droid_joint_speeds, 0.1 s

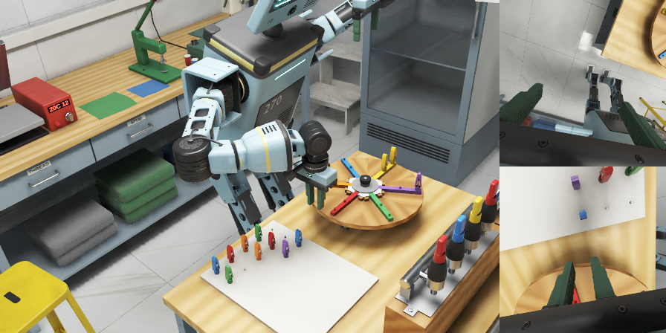R joints 108 63 -87 115 -90 91 -32, 435 -314 128, 0 1 -100, -99 11 1, 24. L joints 144 57 -71 123 136 -115 80, 276 256 400, 0 0 -100, 0 -100 0, 110. Torso joints 457. Base. Camera 1044 -1263 1023, -55 62 -56, 78 61 -8

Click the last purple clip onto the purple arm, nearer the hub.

[-0.20, 0.64, 0.02, -0.04, -0.10, -0.16, -0.68, 0.79, 0.00, 0.00, 0.00, 0.00, 0.00, 0.00, 0.00, 0.00, 0.000, 0.000, 0.000, 0.00]
